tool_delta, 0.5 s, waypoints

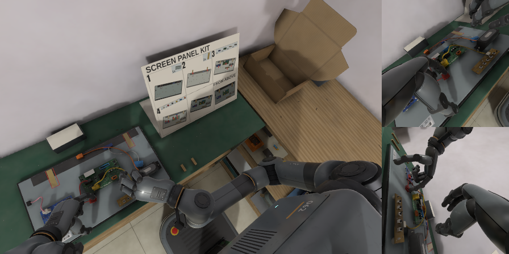R -65 621 111, -53 63 56, -81 -57 -13, 42, tips 16 18 124, 26 76 124, 6 76 125, -13 41 66. L -194 695 12, 30 95 -3, 23 -11 -97, 51, tips 17 -2 123, 28 -95 124, 6 -44 75, -13 -40 67. Base. Camera 733, 16 89 43, 98 -18 0

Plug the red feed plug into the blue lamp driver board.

R500500500500500500499i500499501m500500500r500500500 L509514507499500500496t500499500i499509501m500500500r500500500 B500500500
